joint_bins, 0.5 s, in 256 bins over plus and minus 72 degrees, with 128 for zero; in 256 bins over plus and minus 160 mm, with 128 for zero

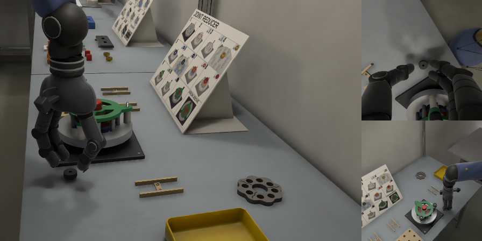R joints 23 131 -25 133 -66 29 1, 377 -606 51, 0 1 -100, -52 85 1, 35, tips 0 -30 176, 15 28 178, -15 28 178. Torso joints 410. Base. Camera 141 -1259 450, 56 72 -41, 81 -58 8

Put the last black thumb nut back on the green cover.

127 125 127 129 129 124 130 59 128 128 128 128 128 128 128 128 128 128 128 128 128
